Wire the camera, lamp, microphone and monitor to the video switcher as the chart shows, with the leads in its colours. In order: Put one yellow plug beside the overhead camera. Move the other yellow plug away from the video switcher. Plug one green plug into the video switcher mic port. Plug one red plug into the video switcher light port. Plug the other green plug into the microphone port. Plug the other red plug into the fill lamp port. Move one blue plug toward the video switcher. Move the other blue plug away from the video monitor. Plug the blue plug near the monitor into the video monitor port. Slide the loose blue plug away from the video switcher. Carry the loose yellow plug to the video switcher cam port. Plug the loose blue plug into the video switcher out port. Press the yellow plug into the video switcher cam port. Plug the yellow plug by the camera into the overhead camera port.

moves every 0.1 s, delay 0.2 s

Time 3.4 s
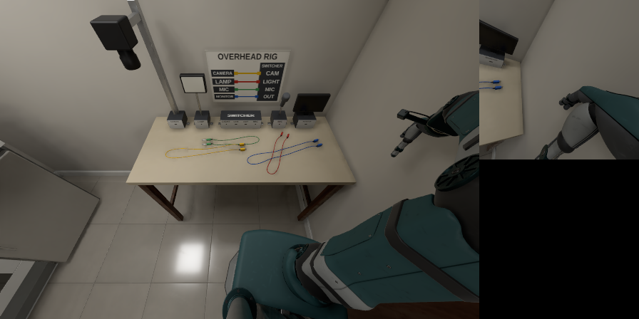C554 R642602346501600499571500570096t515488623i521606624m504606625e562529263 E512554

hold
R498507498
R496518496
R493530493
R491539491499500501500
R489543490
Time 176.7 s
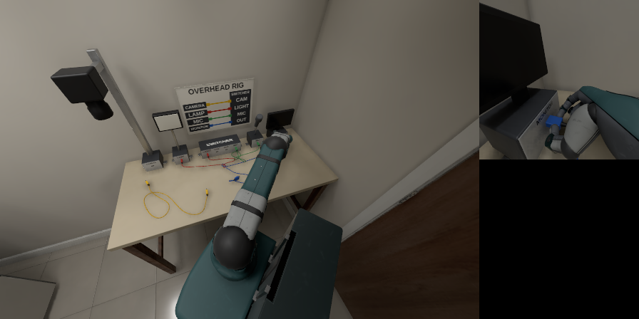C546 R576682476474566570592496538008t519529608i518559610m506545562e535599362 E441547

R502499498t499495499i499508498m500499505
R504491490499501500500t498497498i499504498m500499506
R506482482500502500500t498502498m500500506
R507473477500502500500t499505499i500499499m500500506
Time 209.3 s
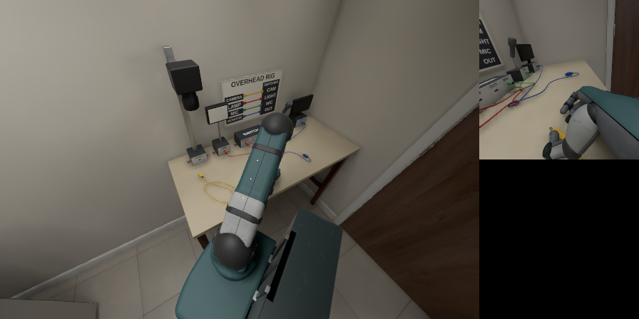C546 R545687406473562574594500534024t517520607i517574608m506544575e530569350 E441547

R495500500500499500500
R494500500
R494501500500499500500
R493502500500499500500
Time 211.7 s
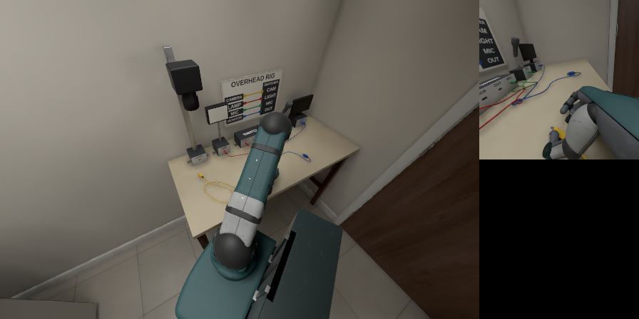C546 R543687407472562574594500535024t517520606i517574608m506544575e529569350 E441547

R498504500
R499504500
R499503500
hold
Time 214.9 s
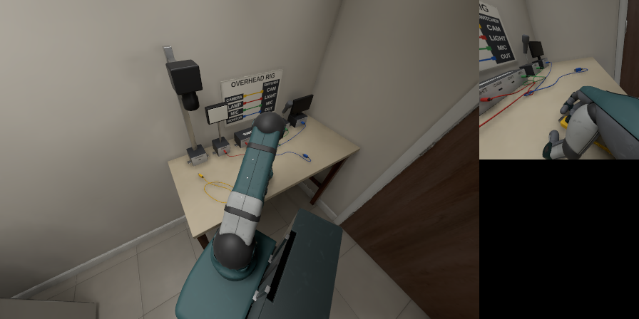C546 R535688407468562572591500541023t517520606i517574608m506543575e525570352 E441547

hold
hold
R499497497499501503500t500505500i500495500
R500495494498503505500
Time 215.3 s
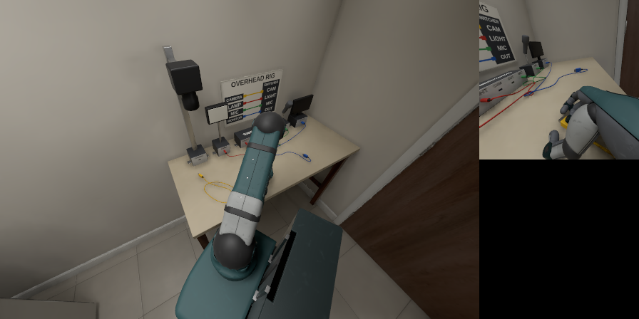C546 R535688407468562572591500541024t517520606i517574608m506544574e525570352 E441547

R505495492497505507500i501495500
R512496492497507508500t501503500i501495500
R518497495497509509500
R521499496497510509500t500502500
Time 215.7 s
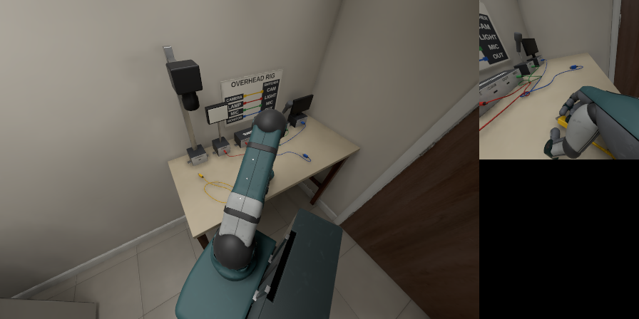C546 R537686404467561572593510534016t517525607i517568608m506544574e526565349 E441547

R520500498498508506500t500502500
R517501498499505503500t499500500
R512502499499503501500t500501499i500496499m500500499
R507502499t501501500i500499500m500499500
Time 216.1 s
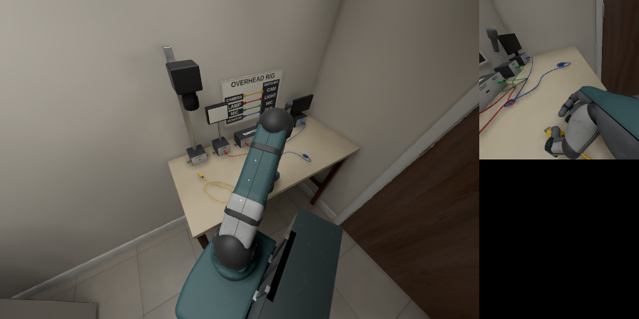C546 R545685403469560574595520523012t517528607i518565608m506544574e529563346 E441547

R503501499500501500500t500503499i500497499m500500499
Rt500501500i500502500m500500501
hold
hold
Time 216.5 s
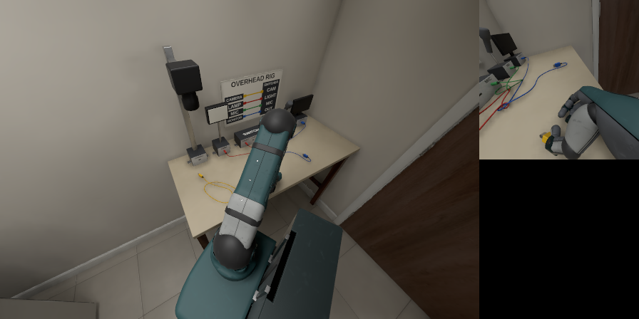C546 R547686403470560574595521521009t517529606i518563607m506543574e530563346 E441547

hold
hold
hold
hold
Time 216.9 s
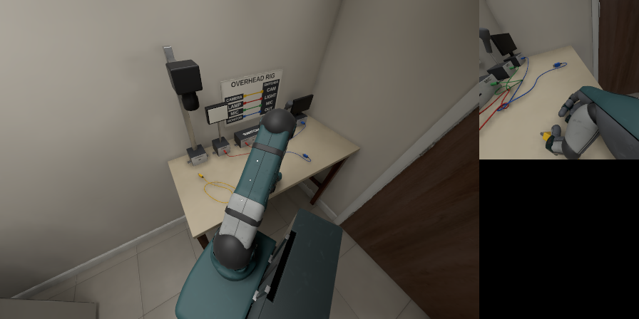C546 R547686403470560574595521521010t517529606i518565608m506543575e530563346 E441547

hold
hold
hold
hold
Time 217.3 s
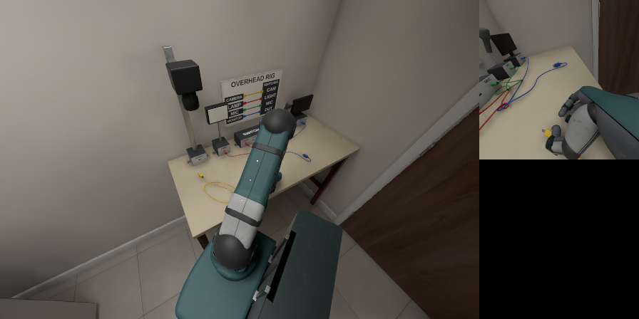C546 R547686403470560574595521521010t517529606i518565608m506543575e530563346 E441547

R500501501t501501500i500499500
R500501502m500500499
R499502503t500505498i500496498m500500497
R499502502t500502500i500498500m500500499
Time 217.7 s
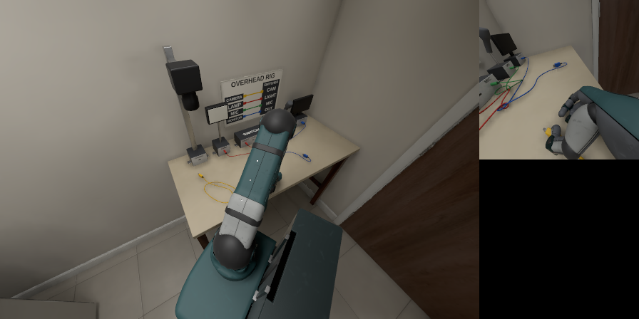C546 R547686403470560574595521521010t518530606i518565608m506543575e530564346 E441547

R499503501500500500500t500504499i500496499m500500498
R498502500500499500500t500499501i500500501m500500501
R496501500t499498502i500501501m500500502
R494501500500499500500t499496502m500500502
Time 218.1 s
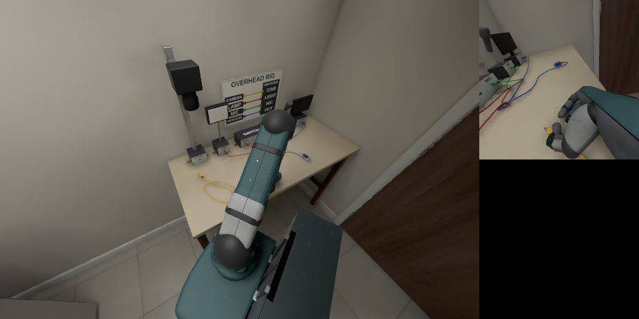C546 R546687404470560574595521522004t519534605i518562607m506543572e530565347 E441547

R493501500500498500500t498495502
R493502499
R494502500500499500500
R494504500500499500500t497497502
